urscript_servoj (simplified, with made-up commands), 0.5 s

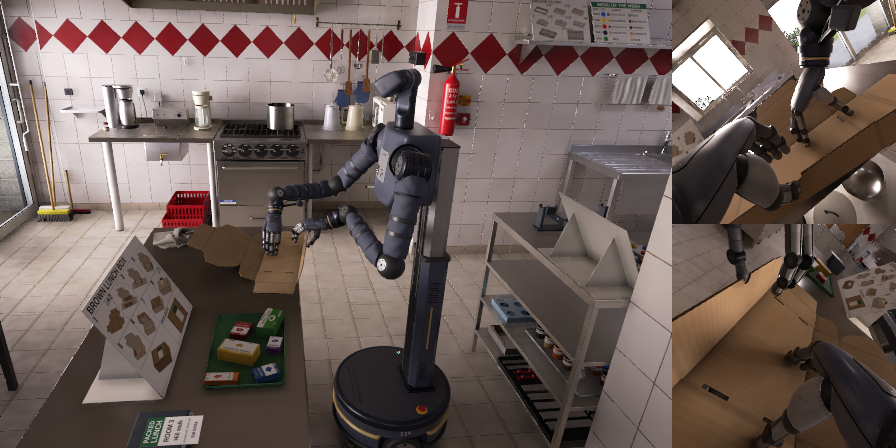R joints 30 28 -37 84 70 -71 -57, 515 -124 895, 2 2 -100, 16 99 2, 96, tips 16 -12 123, 21 106 124, 5 109 125, -13 107 122, -28 104 102. L joints 12 18 -65 120 -33 -73 58, 414 -26 962, 41 -9 -91, -89 20 -42, 38, tips 15 -20 124, 21 -73 125, 4 -73 125, -13 -74 121, -27 -76 109. Torso joints 829. Base. Camera 538 1677 1740, -14 -91 -38, -99 14 3
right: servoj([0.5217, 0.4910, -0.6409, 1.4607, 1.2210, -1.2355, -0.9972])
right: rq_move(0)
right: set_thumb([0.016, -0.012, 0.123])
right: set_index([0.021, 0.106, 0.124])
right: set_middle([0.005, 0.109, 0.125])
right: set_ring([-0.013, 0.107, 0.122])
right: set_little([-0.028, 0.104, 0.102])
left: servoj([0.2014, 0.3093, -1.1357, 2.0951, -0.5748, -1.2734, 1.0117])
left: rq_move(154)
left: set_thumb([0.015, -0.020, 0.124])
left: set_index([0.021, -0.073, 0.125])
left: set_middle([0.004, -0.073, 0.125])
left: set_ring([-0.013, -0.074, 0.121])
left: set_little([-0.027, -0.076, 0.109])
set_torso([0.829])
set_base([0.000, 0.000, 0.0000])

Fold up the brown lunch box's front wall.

right: servoj([0.5249, 0.4879, -0.6543, 1.4391, 1.2100, -1.2466, -1.0043])
right: rq_move(15)
right: set_thumb([0.015, -0.013, 0.123])
right: set_middle([0.006, 0.094, 0.127])
left: servoj([0.1600, 0.3038, -1.1650, 2.1795, -0.7012, -1.3120, 1.0101])
left: rq_move(156)
left: set_thumb([0.016, -0.020, 0.124])
left: set_ring([-0.012, -0.074, 0.121])
left: set_little([-0.028, -0.076, 0.109])
set_base([0.000, 0.000, -0.0001])
